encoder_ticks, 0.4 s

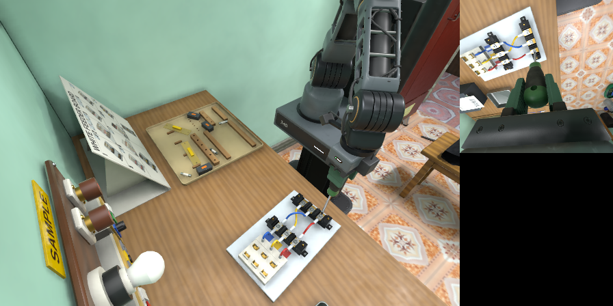R joints -44 17 105 1 61 137, 363 295 1021, -4 -2 -100, -100 6 4, 31. Torso joints 498. Base. Camera 796 447 1484, -41 -56 -72, -81 58 0
1549,2236,3238,2057,2745,3607,31,498,0,0,2048

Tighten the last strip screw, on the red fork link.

1536,2230,3246,2027,2738,2994,22,498,0,0,2048
